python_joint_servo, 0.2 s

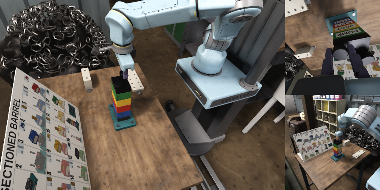R joints -54 49 -72 101 26 83 126, 551 85 226, -1 0 -100, 4 100 0, 29. Torso joints 539. Base. Camera 707 620 667, -29 -63 -72, -93 35 7
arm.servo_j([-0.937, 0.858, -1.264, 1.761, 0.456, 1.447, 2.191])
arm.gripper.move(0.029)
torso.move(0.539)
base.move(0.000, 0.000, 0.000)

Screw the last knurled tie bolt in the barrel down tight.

arm.servo_j([-0.990, 0.963, -1.405, 1.780, 0.527, 1.568, 2.548])
arm.gripper.move(0.019)
